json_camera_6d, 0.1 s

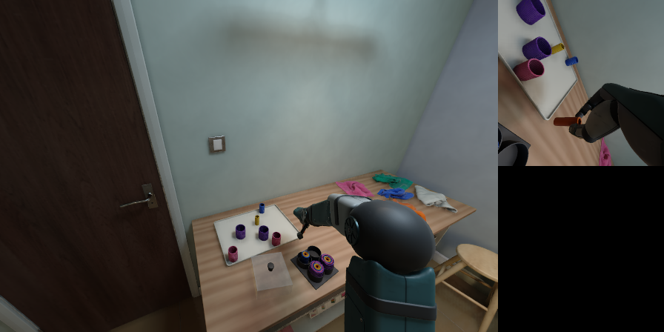R 268 277 801, 42 69 59, -39 -44 81, 5, tips 15 32 124, 16 59 125, 7 45 64. Base. Camera 1530, 0 -90 -44
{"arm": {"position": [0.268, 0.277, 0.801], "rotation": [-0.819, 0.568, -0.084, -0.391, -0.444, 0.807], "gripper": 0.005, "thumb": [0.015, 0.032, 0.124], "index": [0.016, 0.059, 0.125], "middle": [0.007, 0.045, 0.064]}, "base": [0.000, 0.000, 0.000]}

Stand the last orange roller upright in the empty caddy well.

{"arm": {"position": [0.294, 0.297, 0.763], "rotation": [-0.837, 0.546, -0.046, -0.337, -0.446, 0.829], "gripper": 0.000, "thumb": [0.015, 0.038, 0.123], "index": [0.017, 0.054, 0.123], "middle": [0.007, 0.045, 0.064]}, "base": [0.000, 0.000, 0.000]}
